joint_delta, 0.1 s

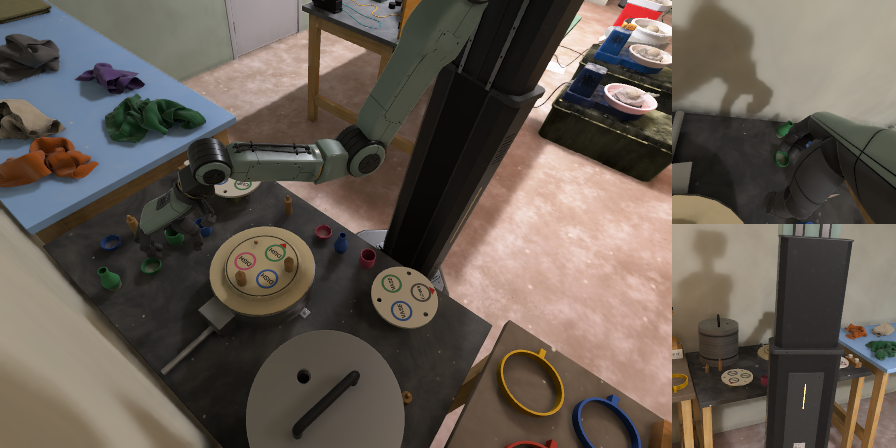R joints 9 20 89 -9 -74 15, 700 -108 133, -2 1 -100, 91 -41 -2, 67, tips 20 13 148, 31 99 150, 8 100 150, -13 48 80. Torso joints 668. Base. Camera 702 452 816, -41 -48 -78, -82 57 8

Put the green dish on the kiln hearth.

R519553394494559510501t500501500i500500500m500501500r500500500
